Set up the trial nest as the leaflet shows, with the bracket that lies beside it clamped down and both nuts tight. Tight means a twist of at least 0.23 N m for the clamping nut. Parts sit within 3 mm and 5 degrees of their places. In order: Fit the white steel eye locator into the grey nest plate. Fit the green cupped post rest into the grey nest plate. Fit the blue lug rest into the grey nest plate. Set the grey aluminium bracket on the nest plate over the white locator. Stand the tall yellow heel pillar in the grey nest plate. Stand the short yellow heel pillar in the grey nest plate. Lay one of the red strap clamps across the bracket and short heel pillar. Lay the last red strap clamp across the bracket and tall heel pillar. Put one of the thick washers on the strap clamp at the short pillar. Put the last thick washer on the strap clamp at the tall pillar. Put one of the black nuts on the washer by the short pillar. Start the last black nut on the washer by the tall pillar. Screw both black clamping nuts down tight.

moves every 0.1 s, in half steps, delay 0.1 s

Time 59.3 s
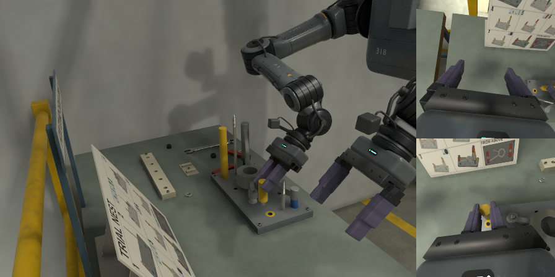C524 R530621438432566467457500590022e541556526 L548589363436575483475500597092e660520346

R528514504500508500500e503408409
R504522508e507428437
R496526507502504501500e506468468
hold
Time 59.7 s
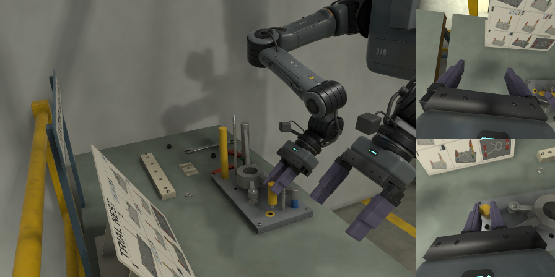C524 R536625439430565470461501592022e542545511 L548589363436575483475500597092e660521346

R500502500
R500500500
hold
R499502497
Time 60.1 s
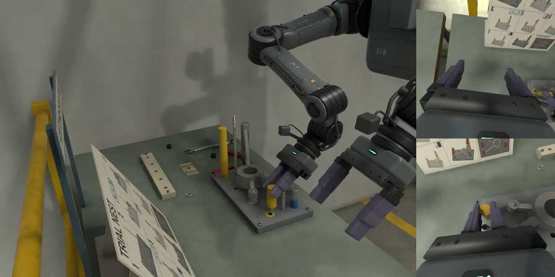C524 R535626440430565471462500593022e543544510 L548589363436575483475500597092e660520346

R494508492
R492510491
R495508496
R498508499
